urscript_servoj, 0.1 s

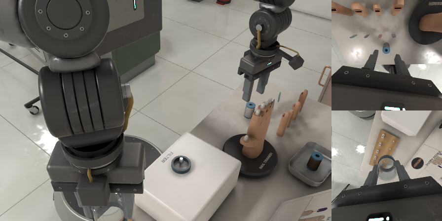R joints 129 29 -132 98 -65 30 -163, 544 -292 970, 0 0 -100, 69 72 -1, 46. L joints 109 34 -115 123 -70 6 -8, 444 230 847, 0 0 -100, -9 -100 0, 46. Torso joints 629. Camera 782 -390 1375, -56 50 -66, 67 74 -1
servoj([2.2576, 0.5139, -2.3039, 1.7189, -1.1407, 0.5310, -2.8526]) # right
rq_move(148) # right
servoj([1.9017, 0.5850, -2.0075, 2.1497, -1.2143, 0.0968, -0.1371]) # left
rq_move(147) # left
set_torso([0.629])

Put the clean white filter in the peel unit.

rq_move(171) # right
servoj([1.8863, 0.5854, -2.0128, 2.1485, -1.2095, 0.0791, -0.1397]) # left
rq_move(154) # left
